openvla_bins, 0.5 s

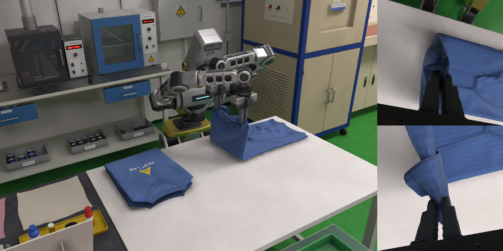R 241 -23 1551, 3 90 43, 86 -24 44, 8. L 141 -93 1703, 3 90 43, 86 -25 45, 6. Base. Camera 854, -3 -90 -43

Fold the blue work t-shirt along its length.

99 134 117 128 144 135 15 111 132 122 130 142 135 11 128 128 146
